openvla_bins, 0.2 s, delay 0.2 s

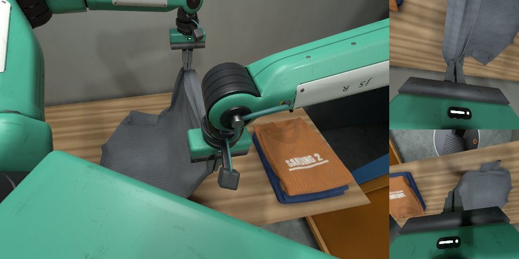R 42 85 398, -3 62 78, -98 12 -13, 3. L -27 -235 628, -3 63 78, -98 12 -14, 4. Base. Head 20 54. Camera 1510, 0 -58 -82

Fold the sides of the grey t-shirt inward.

146 141 151 129 124 131 14 145 141 151 127 124 132 0 128 128 128 128 128
